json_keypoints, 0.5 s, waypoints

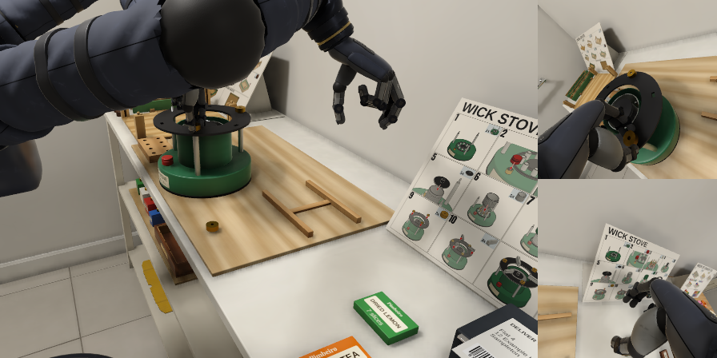R 609 -331 261, 0 1 -100, 77 -64 0, 56, tips 15 11 124, 24 82 125, 6 82 126, -10 40 66, -21 39 60. L 439 -4 183, 1 0 -100, -66 -75 -1, 18, tips 15 -30 124, 24 -64 125, 6 -63 125, -10 -40 63, -21 -39 57. Base. Camera 103 -832 479, 49 76 -43, 85 -53 2
{"right": {"points": [609.0, -332.1, 381.3, 580.2, -306.7, 261.5, 638.7, -354.9, 261.2], "thumb": [15.0, 11.2, 124.3], "index": [23.7, 81.9, 125.3], "middle": [6.1, 82.2, 125.5], "ring": [-9.7, 40.4, 66.2], "little": [-21.1, 38.7, 59.7]}, "left": {"points": [437.4, -4.4, 302.9, 426.5, -18.8, 182.8, 451.5, 9.9, 183.1], "thumb": [15.2, -30.5, 123.7], "index": [23.7, -63.9, 125.1], "middle": [6.2, -63.2, 124.6], "ring": [-9.9, -39.9, 63.1], "little": [-20.9, -39.0, 56.6]}, "base": [0.0, 0.0, 0.000]}

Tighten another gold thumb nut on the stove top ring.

{"right": {"points": [609.0, -331.7, 381.4, 580.1, -306.4, 261.5, 638.7, -354.6, 261.3], "thumb": [15.1, 10.9, 124.3], "index": [23.6, 82.1, 125.3], "middle": [6.0, 82.3, 125.5], "little": [-20.8, 38.6, 59.8]}, "left": {"points": [439.4, -2.0, 303.5, 428.3, -2.1, 183.4, 451.4, -5.9, 183.6], "thumb": [15.9, -41.7, 120.5], "index": [22.6, -56.3, 123.1], "middle": [6.1, -58.2, 122.7], "ring": [-9.9, -39.8, 58.6], "little": [-20.9, -39.7, 52.5]}, "base": [0.6, 0.0, 0.000]}
